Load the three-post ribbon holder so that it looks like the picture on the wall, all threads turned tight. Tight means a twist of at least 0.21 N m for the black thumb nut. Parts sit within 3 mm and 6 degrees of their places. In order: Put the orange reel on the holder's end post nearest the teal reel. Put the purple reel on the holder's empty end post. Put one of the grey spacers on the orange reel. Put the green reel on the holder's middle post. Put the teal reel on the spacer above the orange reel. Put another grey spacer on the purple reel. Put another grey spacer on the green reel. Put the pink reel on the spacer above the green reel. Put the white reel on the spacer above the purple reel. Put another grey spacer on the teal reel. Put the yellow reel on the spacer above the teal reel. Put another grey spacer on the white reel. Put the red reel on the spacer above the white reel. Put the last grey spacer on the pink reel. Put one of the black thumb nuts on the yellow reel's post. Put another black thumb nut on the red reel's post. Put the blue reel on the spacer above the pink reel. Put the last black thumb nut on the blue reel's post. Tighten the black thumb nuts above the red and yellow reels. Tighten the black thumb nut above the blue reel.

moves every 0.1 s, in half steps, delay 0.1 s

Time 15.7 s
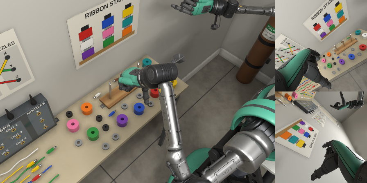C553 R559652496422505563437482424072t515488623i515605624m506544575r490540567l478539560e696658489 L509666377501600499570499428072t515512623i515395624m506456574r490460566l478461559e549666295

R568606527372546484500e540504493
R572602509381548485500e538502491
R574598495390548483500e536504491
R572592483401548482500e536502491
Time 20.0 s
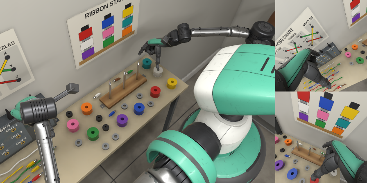C553 R527705457476594476429500570072t515488623i515605624m506544575r490540567l478539560e642662456 L438666345501600499571499430072t515512623i515395624m506456574r490460566l478461559e480666264

hold
hold
hold
hold
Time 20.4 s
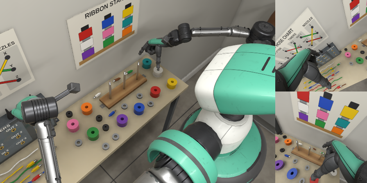C553 R527705457476594475429500570072t515488623i515605624m506544575r490540567l478539560e642662456 L439666345501600499571499430072t515512623i515395624m506456574r490460566l478461559e480666264

hold
E492501
E470501
E446500
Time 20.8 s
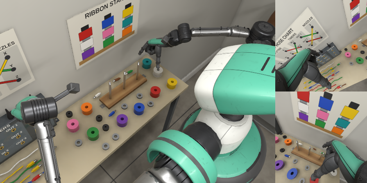C553 R527705457476594475429500570072t515488623i515605624m506544575r490540567l478539560e642662456 L439666345501600499571499430072t515512623i515395624m506456574r490460566l478461559e480666264

E433500
E443500
hold
hold
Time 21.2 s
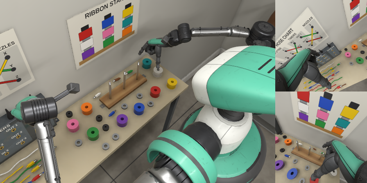C553 R527705457476594475429500570072t515488623i515605624m506544575r490540567l478539560e642662456 L438666345501600499571499430072t515512623i515395624m506456574r490460566l478461559e480666264

hold
hold
hold
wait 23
R476506489500502500500t500505502i500489502
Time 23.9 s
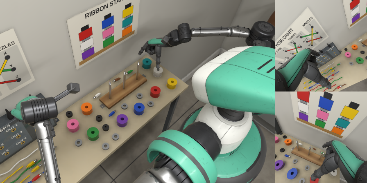C553 R527705457476594475429500570072t515488623i515605624m506544575r490540567l478539560e642662456 L438666345501600499571499430072t515512623i515395624m506456574r490460566l478461559e480666264

R448514475t500510502i500484502
R423522463500504500500t500511501i500492501
R408526456500506500500t500511500i500496500
R400528450499508502500t500501500i500498500r500500499e387510516
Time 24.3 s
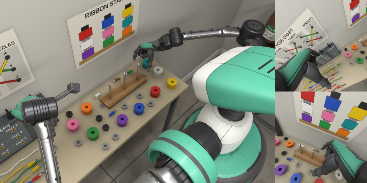C553 R516708452476594476430501572055t515499625i515593626m506544575r490540567l478539560e633662459 L439666345500600499571499430072t515512623i515395624m506456574r490460566l478461559e480666264

R400528450500508503500t500504501i500491501m500500497r500500497l501500498e384510506
R400526450500506503500t499500500i500501500m500499500r500500499l501500500e386512497
R400526450502506501500t500505500i500498500m500500499l501500500e387516489
R400528450502506501500t500507500i500497500m500500497r500501498l500500498e388520479
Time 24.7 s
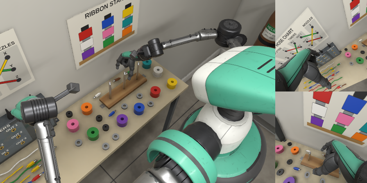C553 R495714441474594476434501575049t515502625i515589626m506543574r490540565l479539559e609665461 L438666345500600499571499430072t515512623i515395624m506456574r490460566l478461559e480666264

R398528452500508503500m500500497r500500497e388516469
R398528452500508503500t500497499i500502499m500500502r500500501l500500501
R403530452500508503500t500496499i500504499r500500502l500500502
R410536456500506503500r500500502
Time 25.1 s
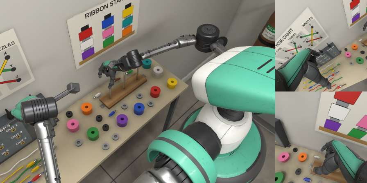C553 R474720431472593477437501578045t515505625i515587626m506543573r490540564l479539558e586668455 L438666345500600499571499430072t515512623i515395624m506456574r490460566l478461559e480666264

R418544462500506503500r500500501l500500501e419524445
R432556467500506503500e433528446
R444566474500508503500e445532447
R459578481e458538453
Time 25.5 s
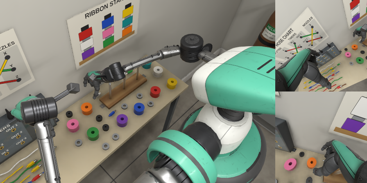C553 R458730424471593478441500580048t515504624i515589625m506544574r490540566l479539560e569674444 L438666345500600499571499430072t515512623i515395624m506456574r490460566l478461559e480666264

R471582488500506503500e468540457
R485574493
R494558498502504501500
R500534500
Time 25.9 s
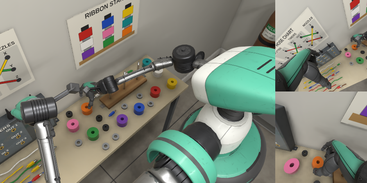C553 R453745421469593479443500582048t515504624i515589625m506544574r490540566l479539560e562681435 L438666345501600499571499430072t515512623i515395624m506456574r490460566l478461559e480666264

hold
hold
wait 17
R502502501
R501520506
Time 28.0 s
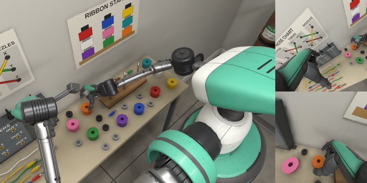C553 R453748421469593480444500583048t515504624i515589625m506544574r490540566l479539560e562683433 L438666345501600499571499430072t515512623i515395624m506456574r490460566l478461559e480666264

R501540508497500500500
R502552507
R502552504t500504500i500496500
R502542501i500495500m500500499
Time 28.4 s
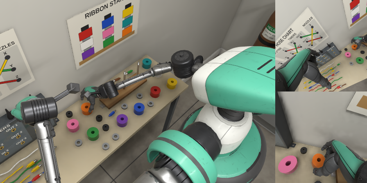C553 R453755422469593479444501583048t515504624i515589625m506544574r490540566l479539560e562687432 L438666345501600499571499430072t515512623i515395624m506456574r490460566l478461559e480666264

R502530501t500508500i500492500m500500497r500500497l500500498
R500516500t500502500i500498500m500499500r499500500l501500500
R500506500i500502500m500500501r500500501
Rt500498500l500500501
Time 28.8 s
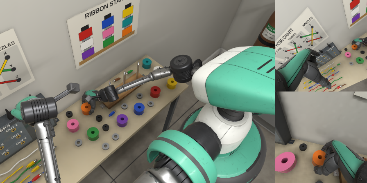C553 R453762423469593479444501583038t515510624i515582625m506544573r490540564l479539559e562690429 L438666345501600499571499430072t515512623i515395624m506456574r490460566l478461559e480666264

Rt500502500i500496500
Rt500505500
Rt500505500i500495500
Rt500504500i500495500
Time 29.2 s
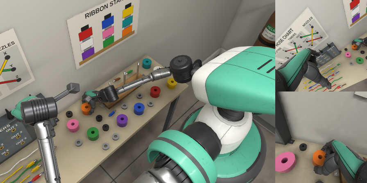C553 R453762423469593479444500583037t515511624i515581625m506544574r490540566l478539560e562691429 L438666345501600499571499430072t515512623i515395624m506456574r490460566l478461559e480666264

Rt500501500i500497500
Rt500506500i500493500m500500498r500500498l501500498
Ri501493500m500500497r500500497
Rt501508499i501493499m500500497l501500497
Rt501509499i501492499m500500497r500500497
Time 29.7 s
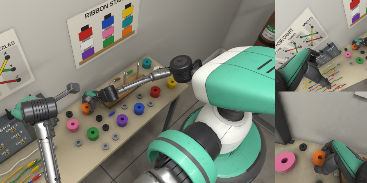C553 R453762423469593479444500583035t515512624i515579626m506544572r490540564l479539558e562691429 L438666345501600499571499430072t515512623i515395624m506456574r490460566l478461559e480666264

Rm500500497r500500497l500500497
Rt500508500m500500497r500500497
Rm500500497r500500497l500501498
hold
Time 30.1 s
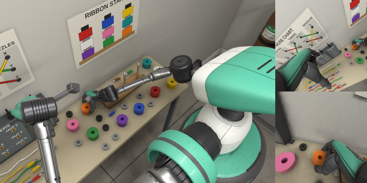C553 R453762423469593479444500583034t515512624i515579625m506544568r490540560l479539555e562691429 L438666345501600499571499430072t515512623i515395624m506456574r490460566l478461559e480666264

Rm500500497r500501498l500501498
hold
hold
Rm500501499r499501499l500501499
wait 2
R500472500e500480513 L515518514501502498500t500498501i500508502
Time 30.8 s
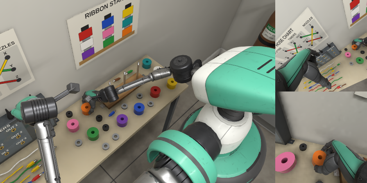C553 R453762423469593479444500583035t515512625i515579625m506545564r490541557l478541552e562691429 L438666345501600499571499430072t515512623i515395624m506456574r490460566l478461559e480666264

R500440500500498500500e503466525 L528540529504502495500t500493502i500513502
R500410503500496500500e510456536 L544560544505504494500t500488501i500509501
R505398504500496500500e513452538 L552570553506506492500t500487501i500505500
R511396509500496500500e517448541 L559578558506506492500i500504500
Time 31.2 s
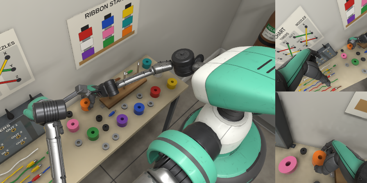C553 R453749423469593478443500582035t515512625i515579625m506545564r490542557l478541552e563685433 L445675352504600502570499428058t515504625i515406625m506456574r490460566l478461559e480673266

R517402513501494498500 L559578558508506493500
R526412522 L559578558509506492500t500506499
R532420527500496500500 L556578559507506491500t500500501i500507500m500500498r500500498l500500499
R540432536500494500500 L556578559507504491500t500500499i500499500m500501500r500500499l501500500
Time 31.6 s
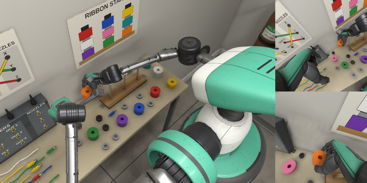C553 R457730426470593478441500581035t515512625i515579625m506545564r490542557l478541552e567676442 L457691364510599507567498425052t515500625i515410626m506456574r490460566l478461559e480682268

R548442542498494499500e552466543 L559578558509504492500t500496500i500502500m500500499
R556452549498494499500e560468544 L559578558509506492500t500494499i500504500m500500497r500500497l501499498
R562460553 L559578558508506493500t500494500i500506500m500500497l500500497
R572474561500494500500 L556578559506506492500t500503500i500497500m500500502r500500501l500500501
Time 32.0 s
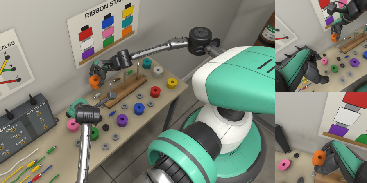C553 R468719435471593477438500578035t515512625i515579625m506545564r490542557l478541552e578669450 L469708376516598511564498423044t515494625i515415626m506456572r490460564l479461558e481690272

R578480569500494500500 L556578559506506492500t500503500r500500502l500500502
R585488573498494499500e595490534 L556578559509506492500l500500502
R589492574498494499500e596488526 L559578558509504492500r500500501l500500501
R591494576e599492519 L557578557508504493500
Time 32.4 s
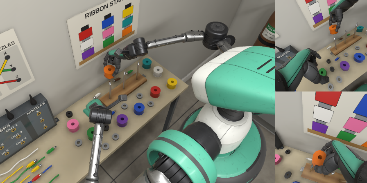C553 R484715449471593476435500576035t515512625i515579625m506545564r490542557l478541552e596667458 L481724388522596515560498420048t515496625i515411626m506456574r490460565l479461559e484701279

R591494576500494500500e600494512 L557578557508506493500
R588494576500494500500t501508499r500501500e598492505 L554578557508506493500
R588494576498494499500 L552576553508504493500
R588492576498494499500 L542560543506502495500
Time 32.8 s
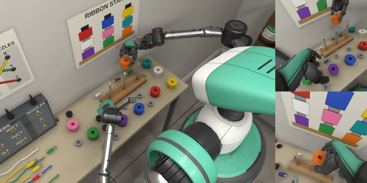C553 R502714464472593475432499573035t515513624i515579625m506545564r490542557l478541552e616666461 L493740400528594519557499418048t515496625i515411626m506456574r490460566l479461560e490713287

R589496574500494500500 L530544530504502495500
R583502569500496500500 L515524517502502497500
R572510561500496500500
R546524538
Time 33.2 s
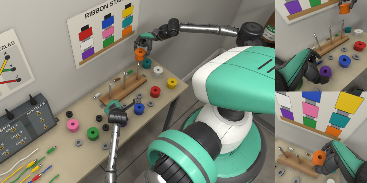C553 R520714479473593474430500571035t515513624i515579625m506545564r490542557l478541552e633665459 L499748406531593520556500417048t515496625i515411626m506456574r490460566l479461560e495719292

R522532520
R506526505
hold
hold
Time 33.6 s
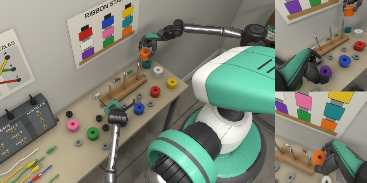C553 R525719483473593474429499570035t515513624i515579625m506545564r490542557l478541552e638666458 L498748406531593520556500417048t515496625i515411626m506456574r490460566l479461560e495719291

hold
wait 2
R484500485
R466502471e474496508
R461506465
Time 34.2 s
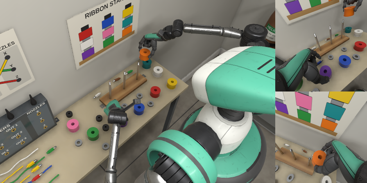C553 R524719482473593474429499570035t515513624i515579625m506545564r490542557l478541552e637667458 L498748406531593520556500417048t515496625i515411626m506456574r490460566l479461560e495719291

R466510471
R482522481
R493530492
R502534501
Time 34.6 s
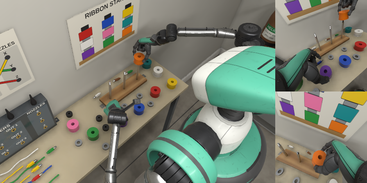C553 R517721476474593474429500570035t515513624i515579625m506545564r490542557l478541552e631667459 L498748406531593520556500417048t515496625i515411626m506456574r490460566l479461560e495718291

R502540501
R501552498
R500568497 L500502500
R500580500 L502522497
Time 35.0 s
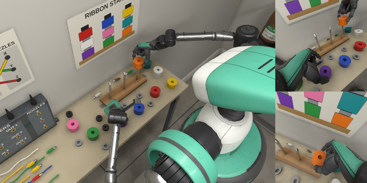C553 R517730476474593474429500570035t515513624i515579625m506545564r490542557l478541552e630670459 L498748406531593520556500417048t515496625i515411626m506456574r490460566l479461560e495718291

R502584501e482522501 L504546495
R503586500 L504562495
R503580500 L501562498497498500500t500499500i500501500
R501566498 L501550498t500497500i500504500
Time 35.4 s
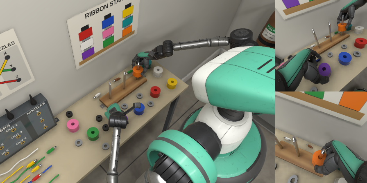C553 R517747476474593474429500570035t515513624i515579625m506545564r490542557l478541552e627675459 L499756405531593520556500417048t515496625i515411626m506456574r490460566l479461560e497720290

R500546500 L501536498500500500500
R501524498 L500520500
Li500501500
Lt500495500i500506500m500500497r500499498l500500498
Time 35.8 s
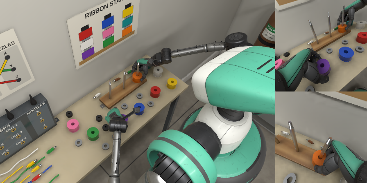C553 R517758476473593474429500570035t515513624i515579625m506545564r490542557l478541552e624679459 L499764405531593520556499417043t515494625i515414626m506456574r490460566l479461560e499721290

Rt501506500i500494500 Lt500498500i500503500m500500499r500499500l501500500
Rt500502500i500498500 Lt500493500i500504500m500500501r500500501
R500500500t500499500i500501500 Lt500492500i500505500l500500501
Rt500498500 Lt500498500m500500501
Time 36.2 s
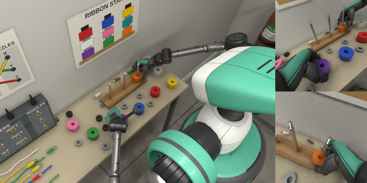C553 R517758476473593474429499570035t516513624i515580625m506545564r490542557l478541552e625679459 L499764405531593520556499417038t515490625i515418626m506456573r490459566l479461559e499721290

Rt500498500i500501500 Lt500501500i500502500
Rt500497500i500502500 Lt500497499i500506499m500500498r500500498l500500498
Rt500495500i500506500m500500502r500499501l500499501 Lt500494499m500500497r500500497
Rt500494500i500507500m500499505r500500503l501498503 Lt500492499i500507499m500500497l501500497
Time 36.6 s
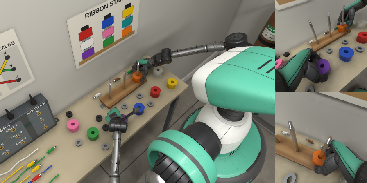C553 R517758476474593474429500570038t516510624i515582625m506545564r490542557l478541552e625680459 L499764405531593520556499417035t515489625i515421626m506456574r490460566l479461559e499721290

Rt500496500m500500506r500500504l501498503 Lt500491499i501507499m500500497r500500497
Rm500500506r500499503l501499505 Lm500500497r500500497l501499497
Rm500499505r500500502 Lm500500497r500500497
Rr500500502l500500503 Li501508500m500500497r500500497l500500498
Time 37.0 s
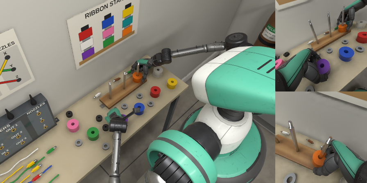C553 R517758476473593474429500570047t516505624i515588625m506544570r490542561l479539556e624680459 L499764405531593520556499417034t515487624i515421625m506456570r490460562l479461556e499721290

Rr500500502l500500502 Lt501493500m500500497l500500498
Rm500500501r500500502
Rr500500502 Lm500499498r499499499l500499499
R500496500500498500500 L500494500
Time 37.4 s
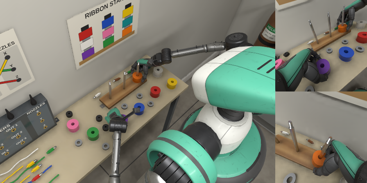C553 R517758476473593474429500570046t516504624i515588625m506543574r490541564l479539559e624680459 L499764405531593520556499417034t515488624i515421626m506456566r491460559l479460553e499721290

R500474500501494498500r500499501 L501472498
R499444502502488497500r500499501 L500446500t500492499m500500499r500499499l500499499
R499414502502482497500 L498420503
R498398499502476497500 L495404506
